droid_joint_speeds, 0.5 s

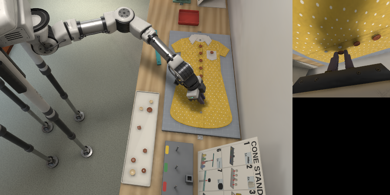R joints -6 90 99 75 -71 -54 -42, 861 -385 54, 44 -32 -84, 58 82 -1, 18. Torso joints 621. Base. Camera 438 -766 984, 16 46 -88, 94 -33 0

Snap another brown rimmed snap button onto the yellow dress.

[0.01, -0.04, 0.01, -0.01, 0.04, 0.02, -0.01, 1.00, 0.000, 0.000, 0.000, 0.000]
